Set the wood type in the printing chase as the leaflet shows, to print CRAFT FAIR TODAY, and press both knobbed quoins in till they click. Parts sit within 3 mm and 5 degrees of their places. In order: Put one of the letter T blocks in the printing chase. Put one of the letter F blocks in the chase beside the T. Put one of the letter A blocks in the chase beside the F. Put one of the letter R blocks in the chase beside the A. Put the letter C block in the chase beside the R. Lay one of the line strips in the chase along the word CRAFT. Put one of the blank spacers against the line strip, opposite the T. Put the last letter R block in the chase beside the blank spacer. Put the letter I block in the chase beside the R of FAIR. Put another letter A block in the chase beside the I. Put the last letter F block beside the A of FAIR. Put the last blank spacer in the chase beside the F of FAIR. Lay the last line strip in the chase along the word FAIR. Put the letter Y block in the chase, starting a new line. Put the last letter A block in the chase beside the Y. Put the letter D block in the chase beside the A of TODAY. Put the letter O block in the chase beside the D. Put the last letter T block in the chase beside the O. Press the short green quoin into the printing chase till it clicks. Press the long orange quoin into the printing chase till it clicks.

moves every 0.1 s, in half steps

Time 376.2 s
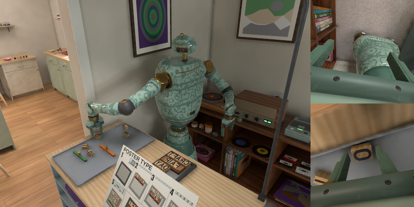C525 R391706570500600500576500565053e453637535 L630739615500600499424499435110e646679686

hold
hold
hold
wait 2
R500476500
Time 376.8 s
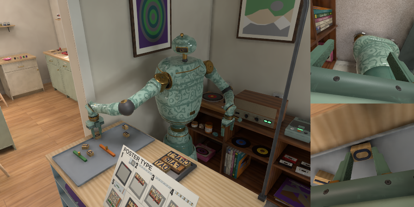C525 R391705570500600500576500565039e453637535 L630739615500600499424499435110e646679686

R504454499499498498500
R519448488499486498500
R538452472499472498500
R563470452499454498500
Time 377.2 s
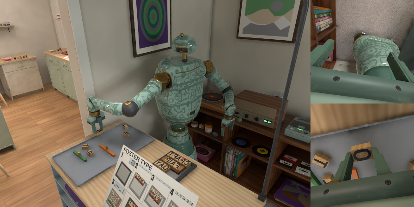C525 R397694565499600500566500576039e459638531 L630739615500600499424499435110e646679686

R581490438499438498500
R594498429499428498500
R601500424499424498500
R602500421499422496500
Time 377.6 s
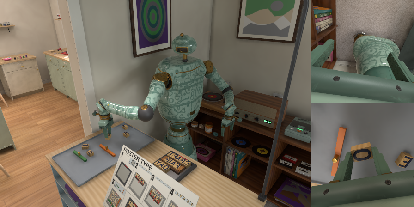C525 R417694549499600500517500599039e481640520 L630740615500600499424499435110e646679686

R602500421499422496500
R602500421499422498500
R602498421499422498500
R602498421499422498500
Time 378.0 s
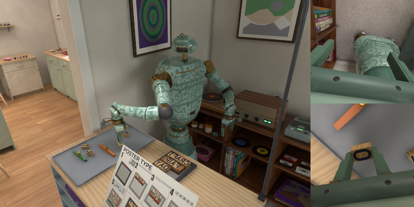C525 R440694532499600500459500591039e508638517 L630740615500600499424499436110e646679686

R600500422499422498500
R600500422499420498500e606474523
R600498422499422498500e597474528
R600498422499424498500e589480534
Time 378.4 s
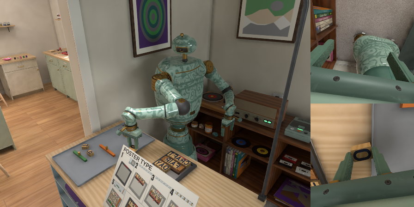C525 R462694514500600500414500552039e532633522 L630740615500600499424499435110e646679686

R600500422499422498500e579482536
R599500423499422498500e565484535
R599498423499424498500e556486534
R599498423497424499500e547486531
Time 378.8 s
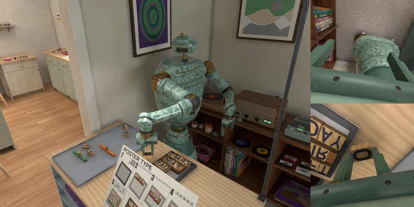C525 R485694497500600500400500494039e547630530 L630740615500600499424499435110e646679686

R599500423497424499500e535488525
R597504423500426500500e524492518
R592510427500430500500
R574510441497444499500
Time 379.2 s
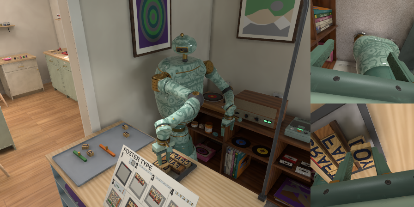C525 R505696480499600501418500443039e553628534 L630740615500600499424499435110e646679686

R551510461497460497500
R528506478497478499500
R512502491500490500500
hold
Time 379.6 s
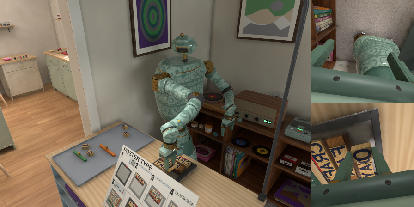C525 R511697476500600500428500431039e553629535 L630740615500600499424499435110e646679686

hold
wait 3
R496500501
hold
hold
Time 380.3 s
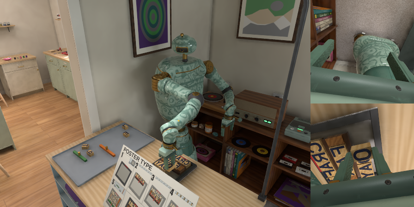C525 R511697476500600500428500431039e553629534 L630740615500600499424499435110e646679686

hold
R501516504
R500534506
R500538506
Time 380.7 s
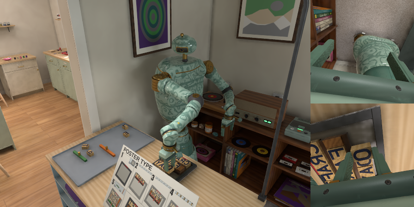C525 R511702477500600500428500431039e553632535 L630740615500600499424499435110e646679686

R501530504
R500518504
R498510505
hold
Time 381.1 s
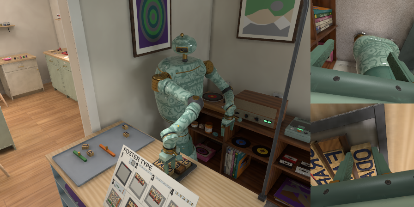C525 R511706478500600500428500431039e553635535 L630740615500600499424499436110e646679686

R499502503500500500510
R498502501500500500505
hold
R501500502
